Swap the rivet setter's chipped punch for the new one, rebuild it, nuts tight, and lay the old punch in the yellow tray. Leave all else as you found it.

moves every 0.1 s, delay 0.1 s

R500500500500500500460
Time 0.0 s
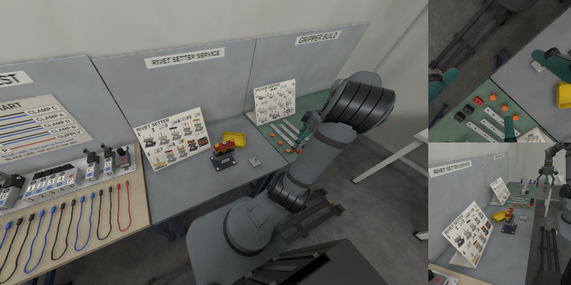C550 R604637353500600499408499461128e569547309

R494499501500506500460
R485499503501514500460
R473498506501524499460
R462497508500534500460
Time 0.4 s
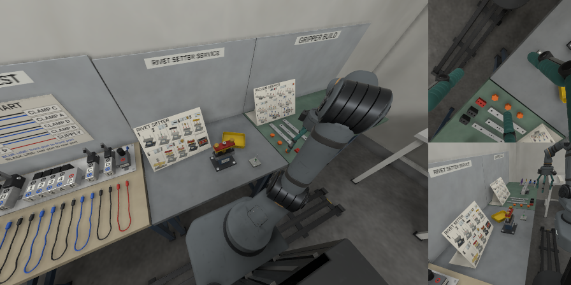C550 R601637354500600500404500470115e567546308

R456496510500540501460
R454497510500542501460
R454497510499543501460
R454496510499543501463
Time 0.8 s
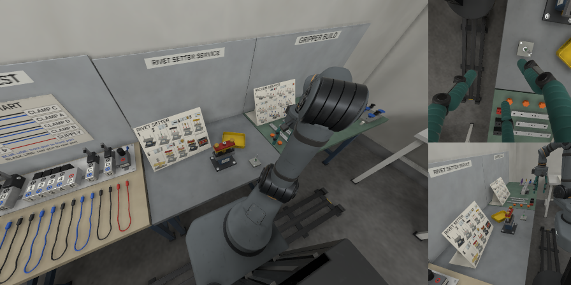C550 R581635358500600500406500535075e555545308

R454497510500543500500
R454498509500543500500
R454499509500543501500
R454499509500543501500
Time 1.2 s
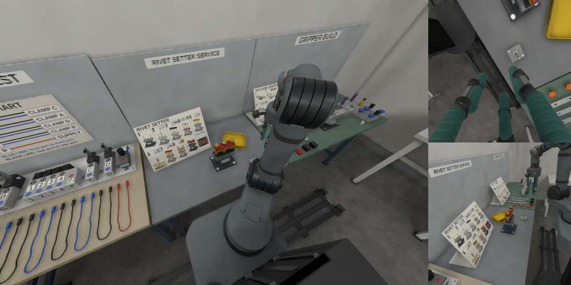C550 R561634363501600500448500585043e543544309

R454499510500543501500
R454500510500543501500
R454501510500543500500
R454502510500543500500e477500506
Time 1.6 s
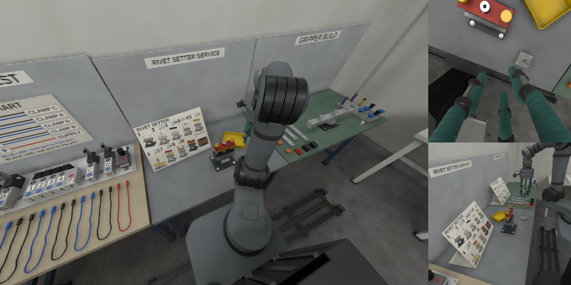C550 R540634367500600500511500599043e531544311

R454503510501543500500
R455503510501543501500
R455503509500542501500
R455503509500542500500
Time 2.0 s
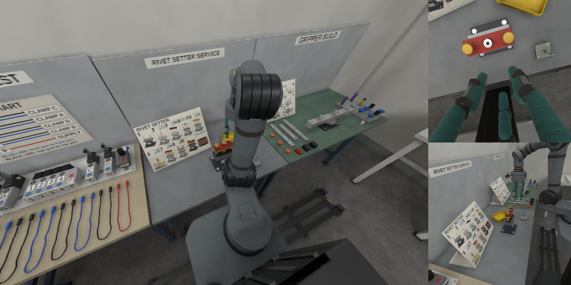C550 R520635372500600500569500572043e520544315

R462503508500536500500
R471502506501527501500
R483501504501517501500
hold
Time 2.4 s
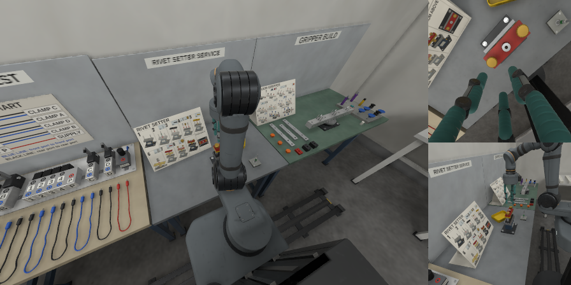C550 R505636375500600500595500532043e510545319

hold
hold
R500500500500500500500
R499502500
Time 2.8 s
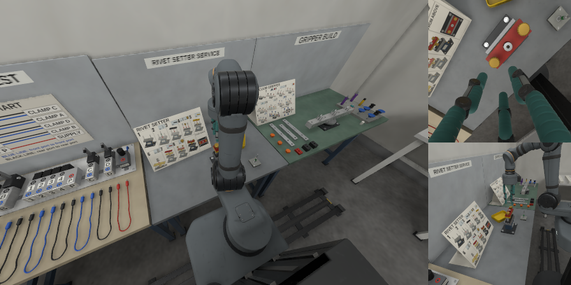C550 R504636375500600500596500529043e509545319

R499507502500499500500
R498513504500498500500
R497521506500496500500
R496526507500496500500
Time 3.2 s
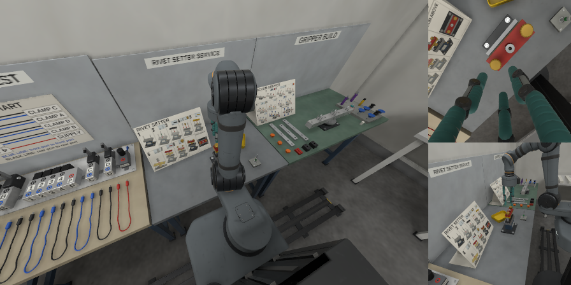C550 R504641377500600500595500531043e508545321

R496526506501497500500
R498524504501498500500
R499523501
R500523500
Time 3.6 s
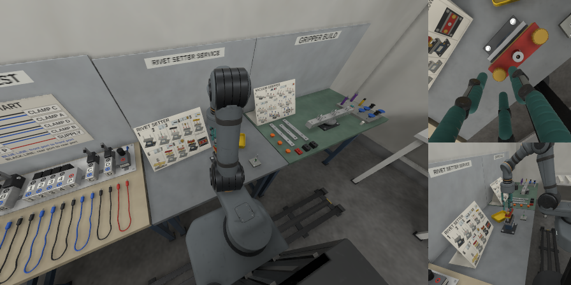C550 R503652379500600500594500535043e507547328

R500521500
R500518500
R500510500
hold
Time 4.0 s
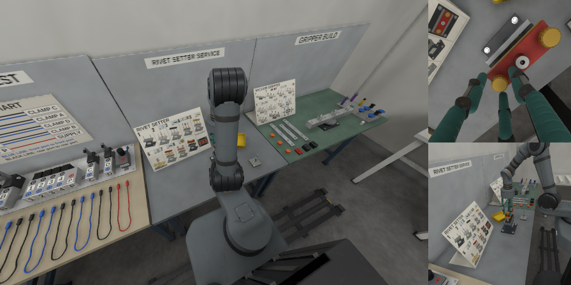C550 R502661379500600500594500535043e506549333

hold
R500499500500500500474
hold
R500500500
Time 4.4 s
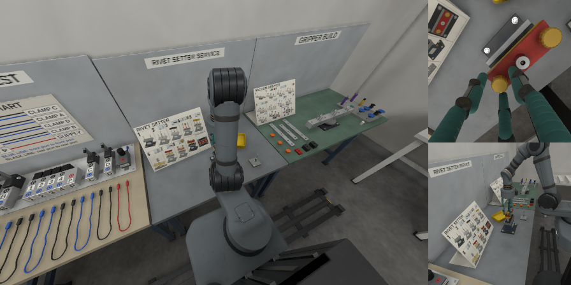C550 R502661379500600500594500535040e506549333

hold
hold
hold
hold
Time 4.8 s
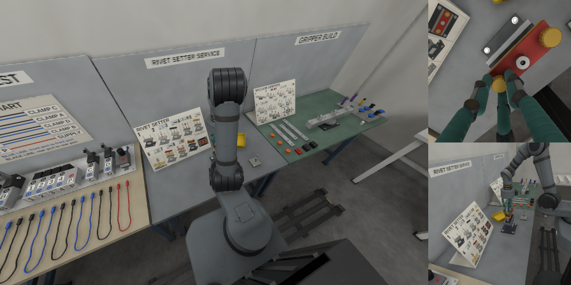C550 R502661379500600500594500535026e506549333

hold
hold
hold
R500500500500475500500
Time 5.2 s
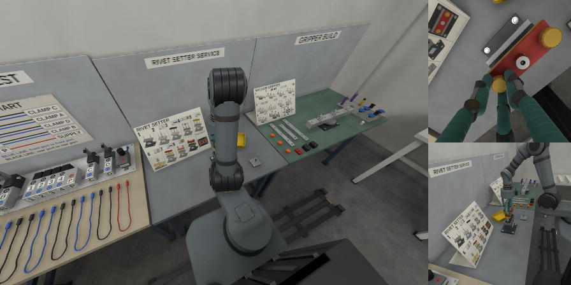C550 R502661379500600500594500535026e506549333

R500500500500450500500
R500500500500442500500
R500500500500442500500
R500500500500442500500e511499502
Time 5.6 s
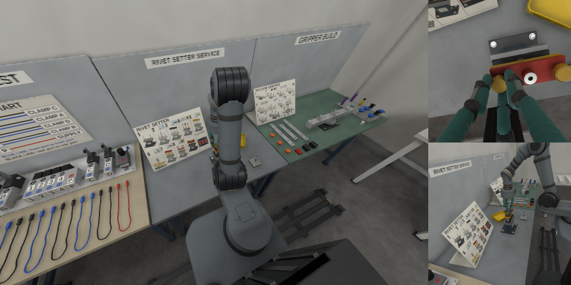C550 R502661379500600500558500581026e508549334

R500500500501442499500
R500500500501442500500
R500500500500441499500
R500500500500441499500
